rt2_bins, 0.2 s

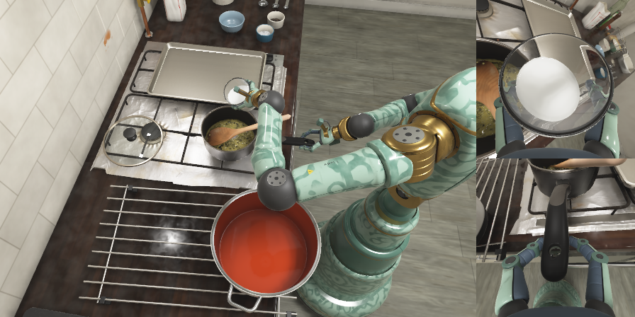R 285 180 100, 54 62 -57, 73 -68 -5, 22, tips 0 -16 96, 0 17 97. L 482 261 186, 82 -5 -56, 30 -80 51, 69, tips 0 41 98, 0 -39 98. Camera -77 673 952, 43 -31 -85, -59 -81 0

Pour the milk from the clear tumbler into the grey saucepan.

0 128 128 128 128 128 128 233 128 126 129 128 130 129 126 134 129 107 128 141 88 128 128 128 128 128 128
